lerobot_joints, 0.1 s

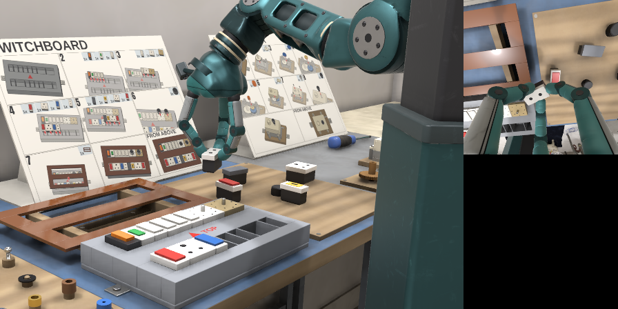R joints -30 7 97 36 -85 116, 365 242 95, 2 0 -100, 13 -99 0, 22, tips 0 -20 151, 16 9 151, -17 10 151. Torso joints 808. Base. Camera -674 336 340, 97 -11 -23, -11 -99 4
{"j1.pos": -30.5, "j2.pos": 6.6, "j3.pos": 96.8, "j4.pos": 36.0, "j5.pos": -85.4, "j6.pos": 115.9, "grip.pos": 15, "thumb_x.pos": 0.0, "thumb_y.pos": -20.1, "thumb_z.pos": 151.5, "index_x.pos": 15.7, "index_y.pos": 9.1, "index_z.pos": 151.1, "middle_x.pos": -16.9, "middle_y.pos": 9.7, "middle_z.pos": 151.5, "t1.pos": 808.1, "forward.pos": 0.0, "left.pos": 0.0, "turn_left.pos": 0.0}

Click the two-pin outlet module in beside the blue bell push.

{"j1.pos": -36.3, "j2.pos": 1.4, "j3.pos": 103.0, "j4.pos": 38.7, "j5.pos": -92.2, "j6.pos": 109.6, "grip.pos": 5, "thumb_x.pos": 0.0, "thumb_y.pos": -10.0, "thumb_z.pos": 147.2, "index_x.pos": 4.5, "index_y.pos": 2.2, "index_z.pos": 145.0, "middle_x.pos": -2.9, "middle_y.pos": -0.3, "middle_z.pos": 143.5, "t1.pos": 808.1, "forward.pos": 0.2, "left.pos": -0.1, "turn_left.pos": 0.0}
